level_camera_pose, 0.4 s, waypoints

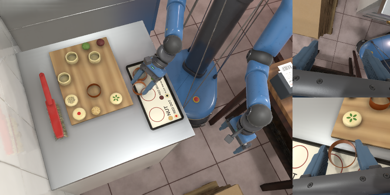R 78 1033 466, -53 67 -53, -71 0 70, 58. L 436 1004 243, -5 99 -12, -41 9 91, 94. Base. Camera 1986, 9 92 37, 99 -10 0
R519758367447567447429500570058 L609751311495599488459509591094 B500500500

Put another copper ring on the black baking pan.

R530760363448567447429500570055
